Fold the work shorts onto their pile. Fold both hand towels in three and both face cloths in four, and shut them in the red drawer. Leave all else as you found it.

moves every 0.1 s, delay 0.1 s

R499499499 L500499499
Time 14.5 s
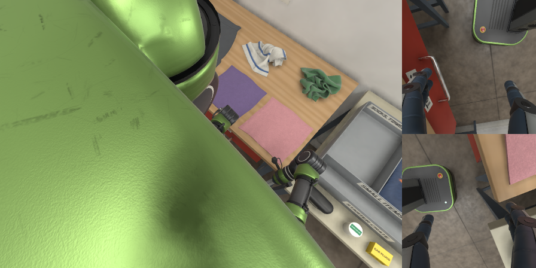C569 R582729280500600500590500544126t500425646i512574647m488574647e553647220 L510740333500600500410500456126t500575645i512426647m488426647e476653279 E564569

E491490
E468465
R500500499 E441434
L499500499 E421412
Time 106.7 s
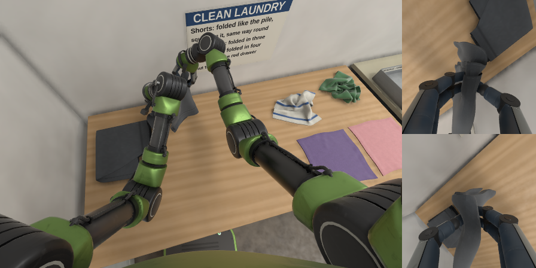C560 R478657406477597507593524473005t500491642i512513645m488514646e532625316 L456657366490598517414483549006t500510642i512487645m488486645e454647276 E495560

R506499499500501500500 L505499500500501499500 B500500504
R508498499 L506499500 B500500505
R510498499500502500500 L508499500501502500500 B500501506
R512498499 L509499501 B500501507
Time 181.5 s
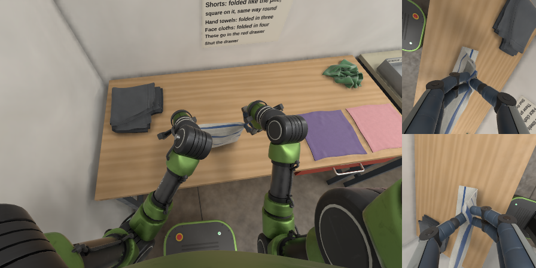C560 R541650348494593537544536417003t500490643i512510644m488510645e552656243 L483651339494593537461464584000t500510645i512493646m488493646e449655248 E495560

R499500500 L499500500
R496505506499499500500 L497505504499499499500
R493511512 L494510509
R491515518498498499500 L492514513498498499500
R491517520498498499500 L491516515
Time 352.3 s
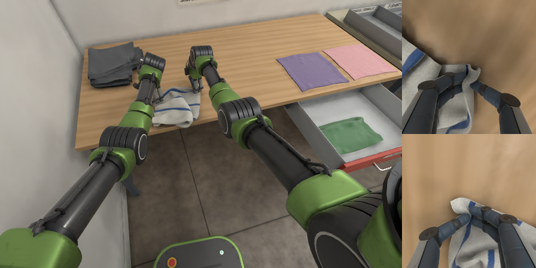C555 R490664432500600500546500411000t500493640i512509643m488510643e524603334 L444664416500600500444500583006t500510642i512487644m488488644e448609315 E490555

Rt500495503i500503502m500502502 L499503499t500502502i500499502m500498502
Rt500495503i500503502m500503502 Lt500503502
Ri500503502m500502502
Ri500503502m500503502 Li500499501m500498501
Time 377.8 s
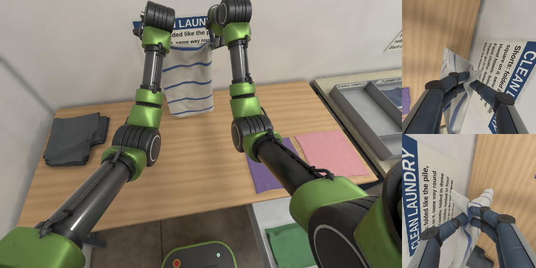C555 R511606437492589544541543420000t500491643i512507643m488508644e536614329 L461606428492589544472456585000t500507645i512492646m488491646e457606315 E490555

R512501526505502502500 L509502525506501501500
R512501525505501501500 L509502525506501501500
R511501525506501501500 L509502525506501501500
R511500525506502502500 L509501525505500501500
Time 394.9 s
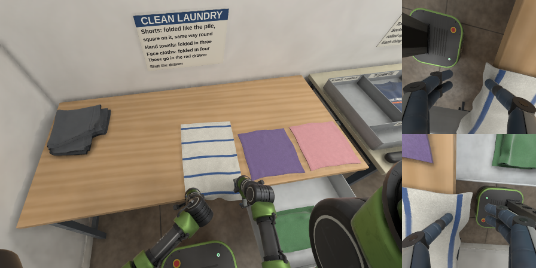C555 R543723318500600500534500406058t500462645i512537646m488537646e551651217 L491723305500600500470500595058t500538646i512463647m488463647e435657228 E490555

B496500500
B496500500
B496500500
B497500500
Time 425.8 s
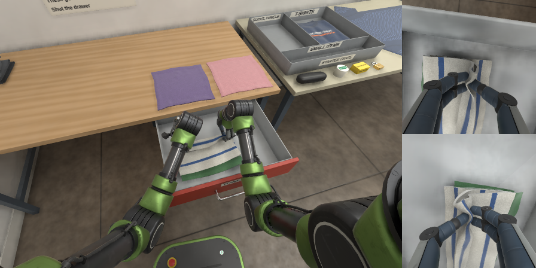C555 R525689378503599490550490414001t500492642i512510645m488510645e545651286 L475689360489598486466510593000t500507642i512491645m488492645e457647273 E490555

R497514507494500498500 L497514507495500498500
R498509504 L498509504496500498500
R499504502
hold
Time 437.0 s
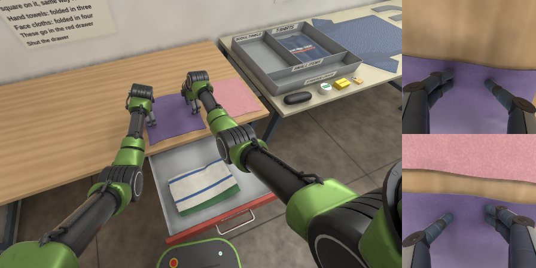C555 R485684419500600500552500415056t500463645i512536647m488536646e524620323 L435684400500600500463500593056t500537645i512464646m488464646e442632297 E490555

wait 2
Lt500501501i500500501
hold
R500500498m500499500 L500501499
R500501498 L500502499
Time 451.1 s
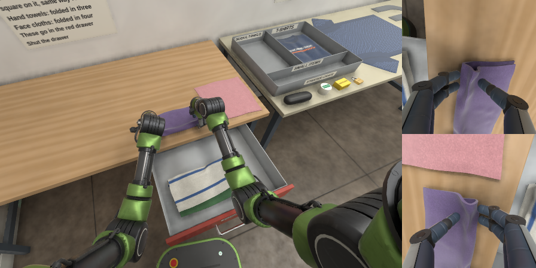C555 R493680395491597522554524419046t500468645i512530647m488531647e537649289 L445680375491597522460476588046t500532645i512469647m488469646e446652264 E490555

R502498495i500502500m500502500 L502498495t500501500
R502498495 L502498495
R502498495 L502498495
R502498495 L502498495
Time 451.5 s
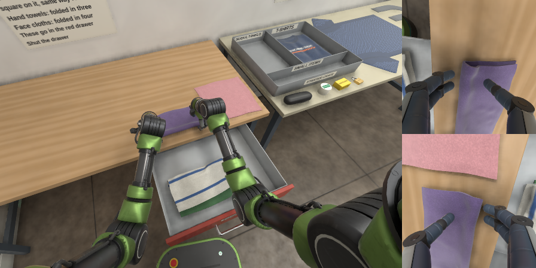C555 R494680394491597522554524419052t500465645i512534647m488534647e537650288 L445680374491597522460476588052t500535646i512466647m488466646e446653263 E490555

R502498495 L501498495
R501499496
hold
hold
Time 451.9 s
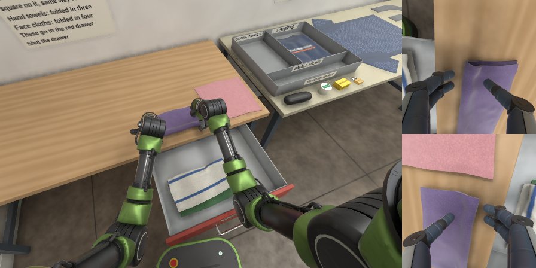C555 R494679392491597522554524419052t500465645i512534647m488534647e538650287 L446679373491597522460476588052t500535646i512466647m488466646e446653262 E490555

hold
R498488500499497499500t500492500i500508500m500508500 L499489497t500502500i500498500m500498500
R497478500498494498500 L497479495
R495472501497491497500 L496473494
R494476501497490496500 L494475494
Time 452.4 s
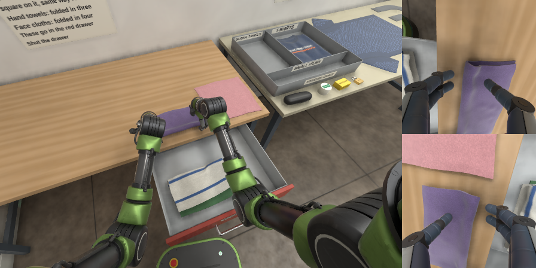C555 R494675393491597521557522421065t500458645i512540647m488541647e537649290 L445676372491597523460476588055t500537646i512465647m488465646e446653263 E490555

R492484502497486496500 L493480495499500500500
R491492501497482496500 L491484495
R489497502498479497500 L489487495498500500500
R487498503498478497500 L487490495
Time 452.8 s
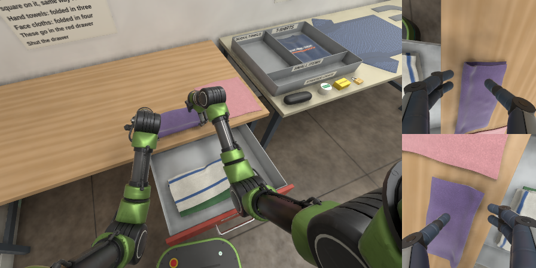C555 R491671393493598516571516431068t500457645i512542647m488542647e535646295 L443669370491597522460477589056t500537646i512464647m488464646e445652264 E490555

R485499503498478497500 L485491495498500499500
R483498504498478497500 L484491494
R482499504497478497500 L483492494498500499500
R481499504498478497500 L483493493
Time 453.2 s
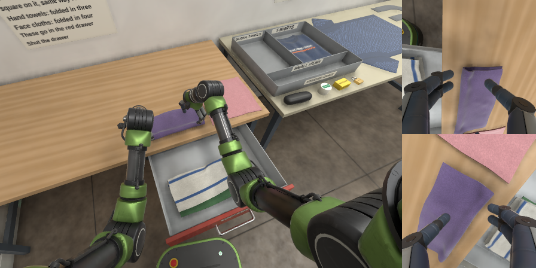C555 R486671394493599512586512451068t500457645i512542647m488542647e533641302 L438666369492598520460479589056t500537646i512464647m488464646e444652264 E490555

R480499504498478497500 L482493493498500500500
R479499504498478497500 L482494493498500500500
R479498504497478497500 L482494494498500499500
R479498504497478497500 L482495494498500499500
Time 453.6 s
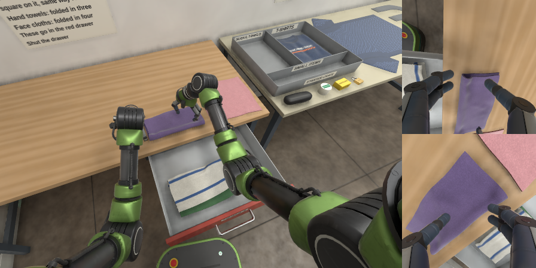C555 R479671396494600507596507475068t500457645i512542647m488542647e529635309 L432664367493598517460481590056t500537646i512464647m488464646e442652264 E490555

R480499503498478497500 L483495494498500499500
R480499503498478498500 L483495494498500500500
R482499502498478498500 L485495495498500500500
R483498502498478497500 L485495495498500500500
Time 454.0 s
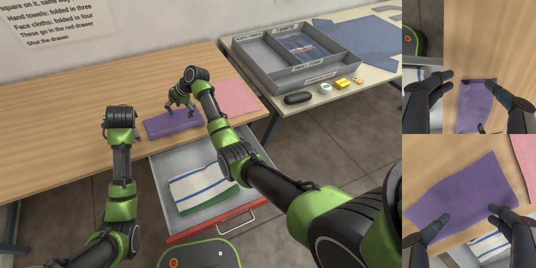C555 R472671397497600503600503500068t500457645i512542647m488542647e524626317 L426663365494599515460484590056t500537646i512464647m488464646e440652265 E490555

R485499501498478497500 L487495496498500499500
R487500501498479497500 L489495496
R489505500498483498500 L490495497
R490511499499487499500 L492496497
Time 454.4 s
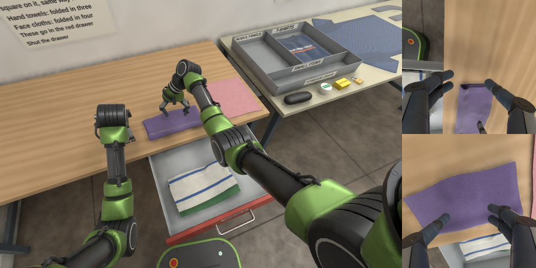C555 R467671398500600501597500525068t500457645i512542647m488542647e519616323 L422661364495599513459486590056t500537646i512464647m488464646e439652266 E490555

R492519498500490500500 L493496497
R493523498500492500500 L494496498
R496518498
R498509498500497500500
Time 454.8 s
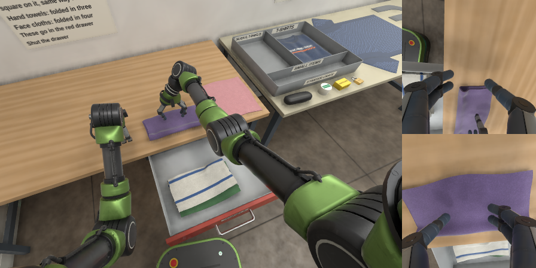C555 R464677398500600500593500536068t500457645i512542647m488542647e516609327 L419660363495599513459486590056t500537646i512464647m488464646e438652266 E490555

L500498499
R501500498
hold
hold
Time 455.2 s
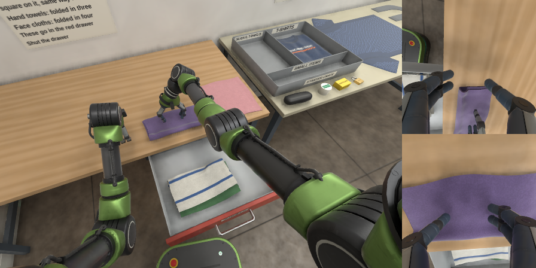C555 R464679398500600500593500538068t500457645i512542647m488542647e516608327 L419660363495599513459486590056t500537646i512464647m488464646e438651266 E490555

hold
R502500497
R502501496501500501500
R502503494
R502504493
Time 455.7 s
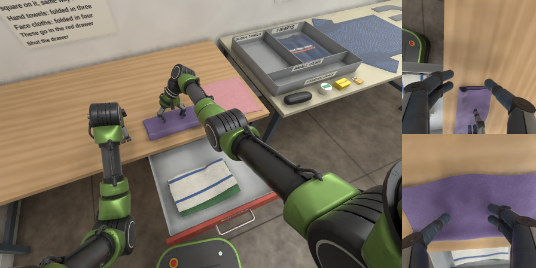C555 R464680398500600500593500538068t500457645i512542647m488542647e517610326 L419660363495599513459486590056t500537646i512464647m488464646e438651266 E490555

R501504494
R501504495
R501504497
R501504498
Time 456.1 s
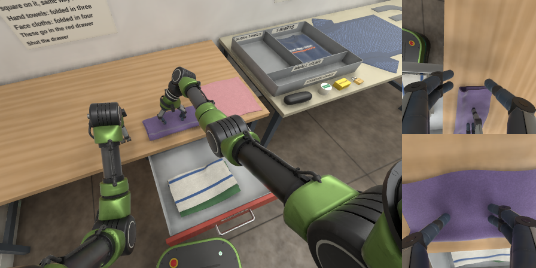C555 R464681396500600500593500538068t500457645i512542647m488542647e517613325 L419660363495599513459486590056t500537646i512464647m488464646e438651266 E490555

R501504498
R501504499
R501504498
R501505498
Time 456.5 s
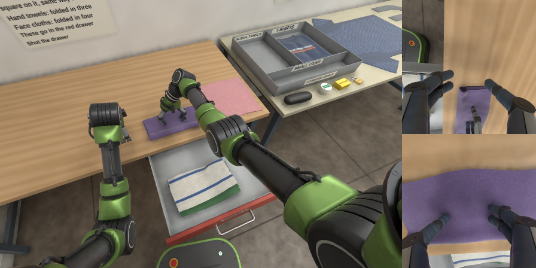C555 R464683396500600500593500538068t500457645i512542647m488542647e517612325 L419660363495599513459486590056t500537646i512464647m488464646e438651266 E490555

R501499499
Rt500500501
hold
hold
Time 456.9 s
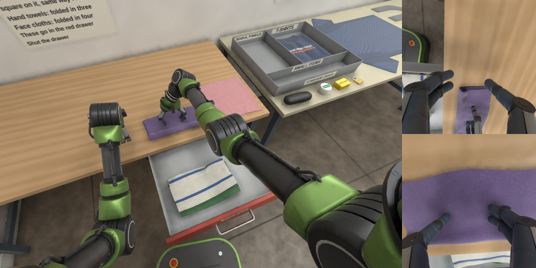C555 R464683397500600501593500538068t500457645i512542647m488542646e517612326 L419660363495599513459486590056t500537646i512464647m488464646e438651266 E490555

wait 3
R501501498
hold
R501502498
R501503498t500500499
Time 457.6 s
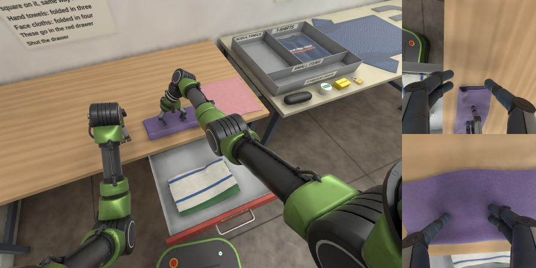C555 R464683397500600501593500538068t500457646i512542647m488542646e517612325 L419660363495599513459486590056t500537646i512464647m488464646e438651266 E490555

hold
Rm500499500
Rt500505500i500496500m500496500
Rt500513499i500490499m500490499
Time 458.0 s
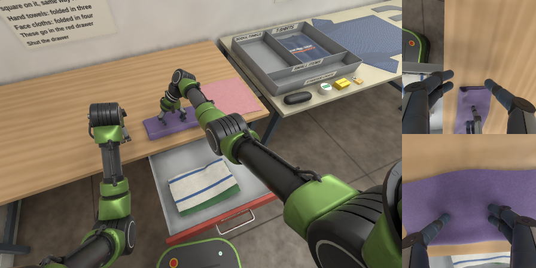C555 R464683397500600501593500538067t500458645i512542646m488542646e516611326 L419660363495599513459486590056t500537646i512464647m488464646e438651266 E490555

R501503498t500521497i500484498m500484498
Rt500519496i500484498m500484498
Rt500512498i500488499m500488499
R501502497t500505500
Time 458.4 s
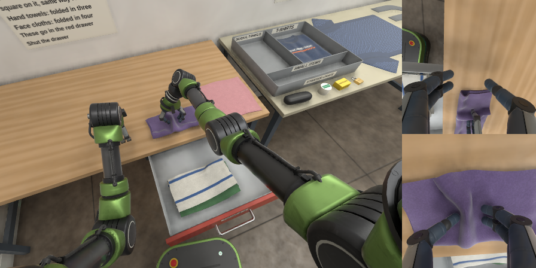C555 R464684397500600501593500538031t500478642i512526645m488527644e516611326 L419660363495599513459486590056t500537646i512464647m488464646e438651266 E490555

R501502497t500500502i500496501m500496501
R501503497
Rt500498502i500499501m500499501
hold
Rt500497501i500500501m500501501
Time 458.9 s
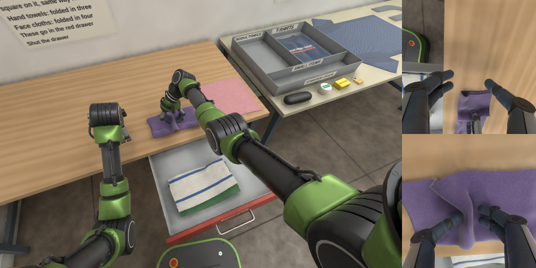C555 R464683397500600501593500538029t500478644i512524646m488524645e516611326 L419660363495599513459486590056t500537646i512464647m488464646e438651267 E490555

Rt500493501i500505501m500505501
Rt500488501i500509501m500509501
Rt500488501i500510501m500510501
Rt500490501i500510501m500510501
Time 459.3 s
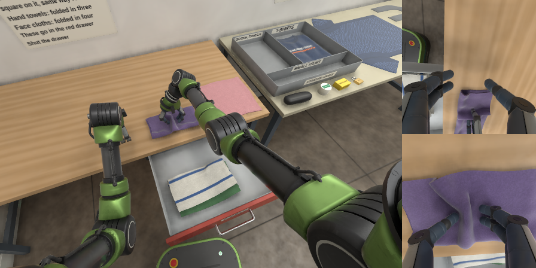C555 R464683397500600501593500538042t500470645i512528646m488528646e516611326 L419660364495599513459486590056t500537646i512464647m488464646e438651267 E490555

Rt500492501i500509501m500509501
Rt500494501i500508501
Rt500497501i500504501m500505502
Rt500503500i500498500m500499501
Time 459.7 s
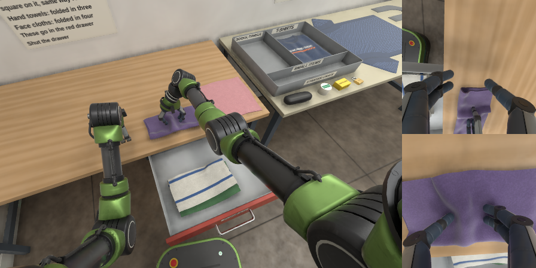C555 R464683397500600501593500538052t500464646i512534646m488533646e516611326 L419660364495599513459486590056t500537646i512464647m488464646e438651267 E490555

Rt500512498i500491499m500492499
R502503497t500520495i500485497m500486497
R502503497t500520495i500484497m500485497
Rt500515496i500486498m500486498
R501502497t500505500i500492500m500493500
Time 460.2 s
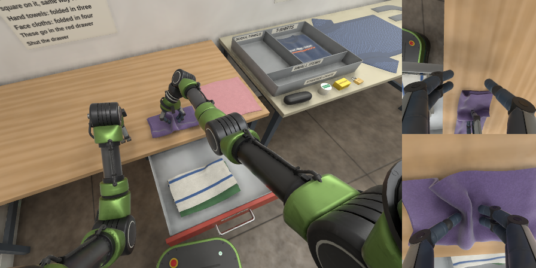C555 R464684397500600501593500538020t500483641i512520644m488521644e516611326 L419660363495599513459486590056t500537646i512464647m488464646e438651266 E490555

R501503497t500500502i500497501
Rt500498502m500499501
Rt500497502i500500501
R501504497t500496502m500500501
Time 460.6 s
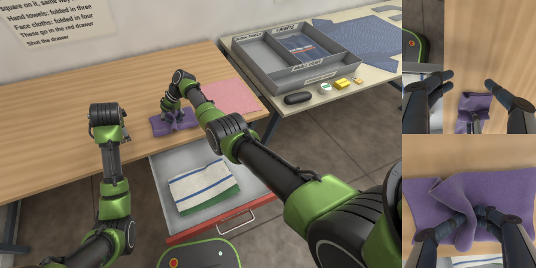C555 R464684397500600501593500538015t500485642i512517645m488518644e516611326 L419660363495599513459486590056t500537646i512464647m488464646e438651267 E490555

Rt500496502i500501501m500501501
Rt500493502i500505501m500504501
Rt500490503i500508502m500508502
R501503497t500489502i500509501m500508502
Rt500490502i500510502m500509502
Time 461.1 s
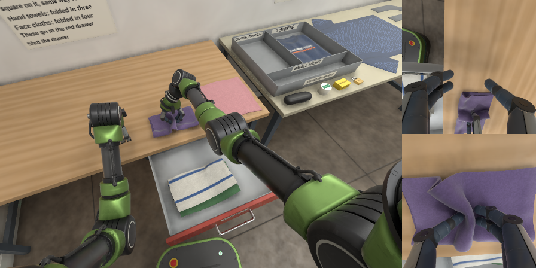C555 R464684397500600501593500538023t500480644i512519645m488520645e516611326 L419660364495599513459486590056t500537646i512464647m488464646e438651267 E490555

Rt500491502i500509502m500509502
R502504497t500493501i500508501m500509502
Rt500496501i500505501m500506502
Rt500503499i500499500m500499500
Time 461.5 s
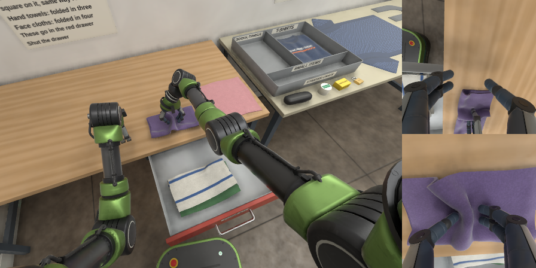C555 R464683397499600501593500538037t500472645i512526646m488525646e516611326 L419660364495599513459486590056t500537646i512464647m488464646e438651267 E490555

R502504497t500512497i500491499m500493499
Rt500519494i500485497m500487497
Rt500520493i500484496m500485496
Rt500516494i500485496m500485496
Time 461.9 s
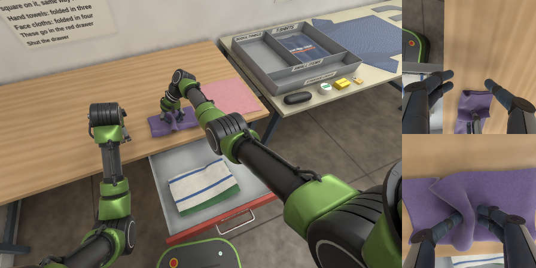C555 R464684397500600501593500538016t500485642i512518645m488518644e516611326 L419660363495599513459486590056t500537646i512464647m488464646e438651266 E490555

Rt500508498i500491498m500491498
R501502497t500505500m500493499
R501503497t500503500i500495499m500495499
Rt500501501i500497500m500497500
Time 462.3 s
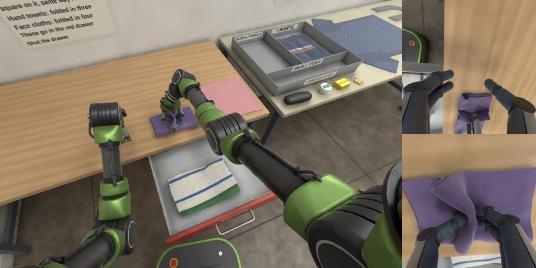C555 R464684397500600501593500538007t500490641i512514644m488514644e516611326 L419660363495599513459486590056t500537646i512464647m488464646e438651266 E490555

R501504497t500498502i500498501m500498501
Rt500502500i500495499m500495499
Rt500504500
R501504497t500511496i500489496m500489497
Rt500516492i500484494m500484494
R501503497t500516492
Rt500516492i500484494m500484494
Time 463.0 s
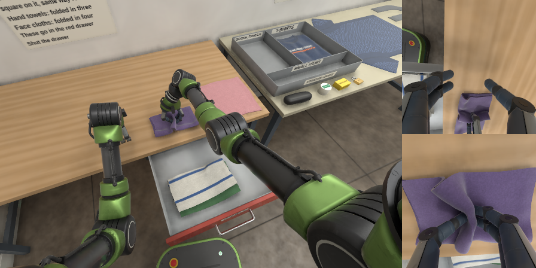C555 R464684397500600501593500538005t500490642i512512645m488513645e516611326 L419660364495599513459486590056t500537646i512464647m488464646e438651267 E490555

hold
Rt500517492
Ri500484493
R501504497
Rm500484493
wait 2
R501497498
R501495497
R501490496
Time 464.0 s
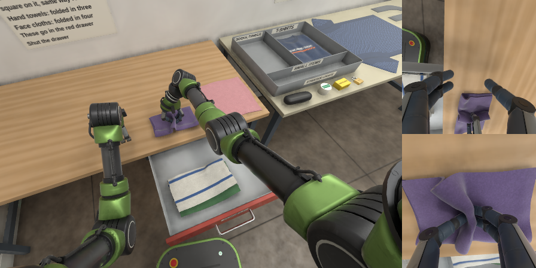C555 R464683397500600501593500538004t500490642i512512645m488512645e516611326 L419660363495599513459486590056t500537646i512464647m488464646e438651266 E490555

R502485496t500517491
R502479496501501501500
R502474496501503501500
R504467496502505501500
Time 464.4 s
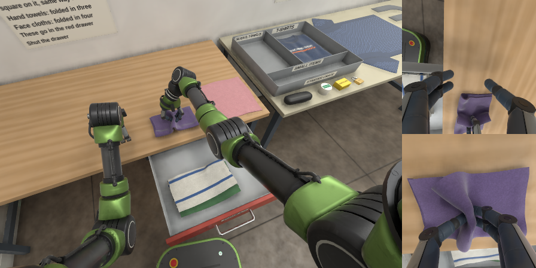C555 R464678396499600501593500537004t500490642i512511645m488512645e518616323 L419660363495599513459486590056t500537646i512464647m488464646e438651266 E490555

R505459496503507502500
R507454495504508502500
R509453494504509502500
R511459493504509502500
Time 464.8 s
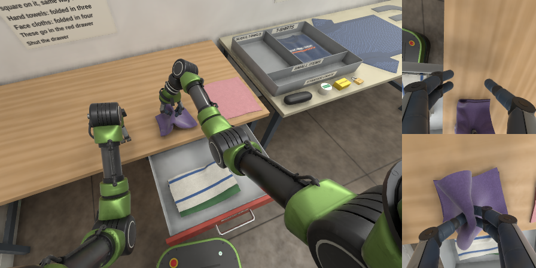C555 R466665395497600505595501530004t500491642i512511645m488512645e520622319 L419660363495599513459486590056t500537646i512464647m488464646e438651266 E490555

R512468493504510502500
R515480492503513503500
R517488492503517503500
R523494492502520503500
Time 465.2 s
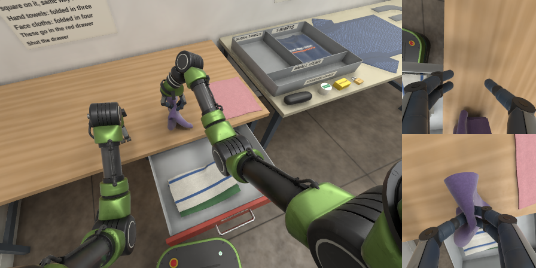C555 R470655393496599510598503517004t500491642i512511645m488512645e523628315 L419660363495599513459486590056t500537646i512464647m488464646e438651266 E490555

R527496492502521503500
R532497491502521503500
R535498490502521503500
R539498490502522503500
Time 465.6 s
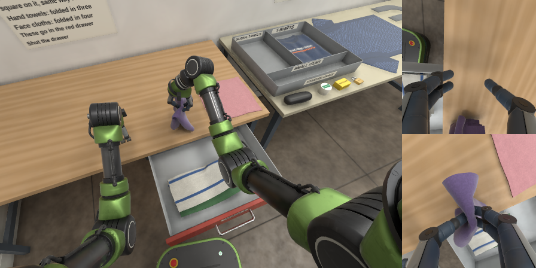C555 R479654391495599513600506494003t500491642i512511645m488512645e529636308 L419660363495599513459486590056t500537646i512464647m488464646e438651266 E490555

R541498490502522503500
R543498489502522503500
R544499489502521502500
R544499489502521502500
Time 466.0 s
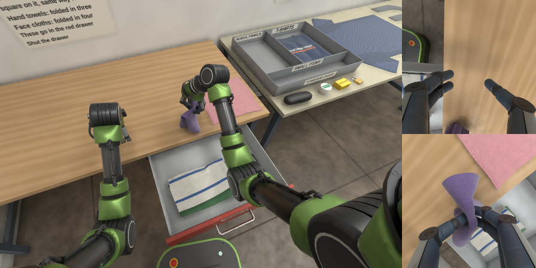C555 R493653388495598517595510469003t500491642i512510645m488512645e536643300 L419660363495599513459486590056t500537646i512464647m488464646e438651266 E490555

R543500490502521503500
R542500490503522503500
R541501490504522503500
R541503490504521503500
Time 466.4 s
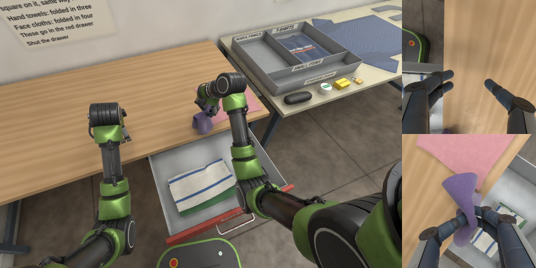C555 R507653385496598521584515447003t500491642i512510645m488512645e541648292 L419660363495599513459486590056t500537646i512464647m488464646e438651266 E490555

R542505489504521504500
R543508489504521504500
R544511489505521504500
R544513489505521504500
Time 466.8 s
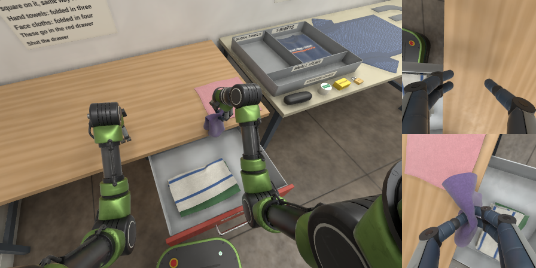C555 R521655382497597526568521429003t500491642i512510645m488512645e546653282 L419660363495599513459486590056t500537646i512464647m488464646e438651266 E490555

R545514489504521504500
R546515490504521504500
R544515490504520503500
R532511492503514502500
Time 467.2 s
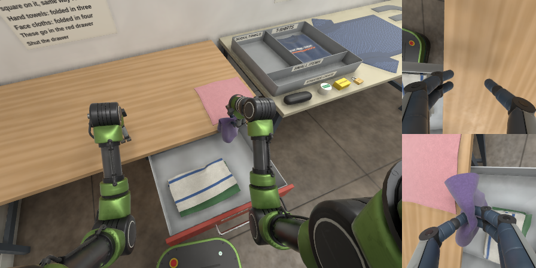C555 R536660379499595531548528417002t500491642i512510645m488512645e550656271 L419660364495599513459486590056t500537646i512464647m488464646e438651267 E490555

R517505495502508501500
hold
hold
hold
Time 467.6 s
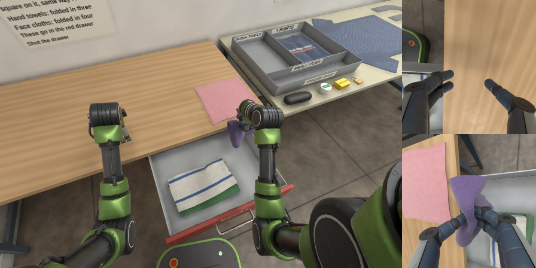C555 R542663378501594533539530413002t500491642i512510645m488512645e550656268 L419660364495599513459486590056t500537646i512464647m488464646e438651267 E490555

hold
hold
hold
hold
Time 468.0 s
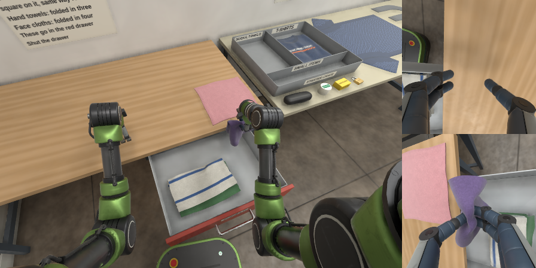C555 R542663378501594533539530413002t500491642i512510645m488512645e550656268 L419660364495599513459486590056t500537646i512464647m488464646e438651267 E490555

hold
hold
hold
hold
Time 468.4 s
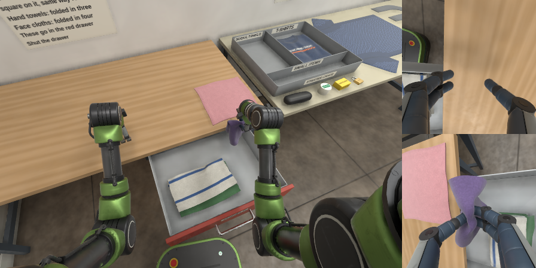C555 R542663378501594533539530413002t500491642i512510645m488512645e550656268 L419660364495599513459486590056t500537646i512464647m488464646e438651267 E490555

hold
hold
hold
hold
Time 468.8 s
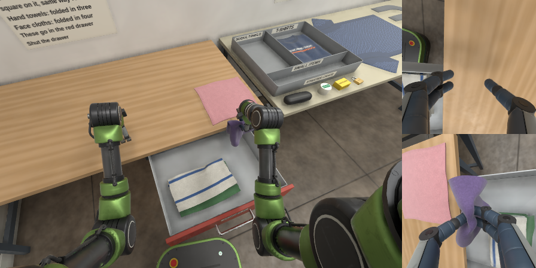C555 R542663378501594533539530413002t500491642i512510645m488512645e550656268 L419660364495599513459486590056t500537646i512464647m488464646e438651267 E490555

hold
hold
hold
hold
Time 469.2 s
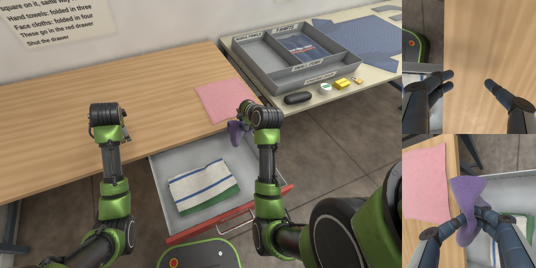C555 R542663378501594533539530413002t500491642i512510645m488512645e550656268 L419660364495599513459486590056t500537646i512464647m488464646e438651267 E490555

hold
hold
hold
hold
